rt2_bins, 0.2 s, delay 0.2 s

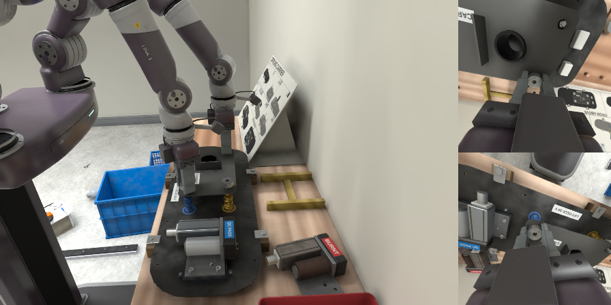R 401 -83 79, -1 0 -100, -49 87 1, 28. L 500 97 80, 0 0 -100, -4 100 0, 28. Base. Camera 512 -696 497, -1 88 -48, 100 -2 -5

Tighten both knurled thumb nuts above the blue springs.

0 128 128 128 128 128 128 144 128 128 128 128 128 128 145 128 128 128
